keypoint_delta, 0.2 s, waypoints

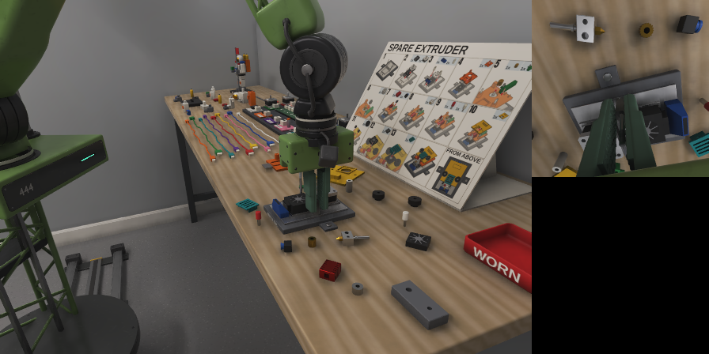R 69 296 547, 0 100 0, -94 0 -34, 11. Base. Camera 317, -3 38 92, 100 7 0

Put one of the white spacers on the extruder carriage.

R500502500514500505486500495 B500500500
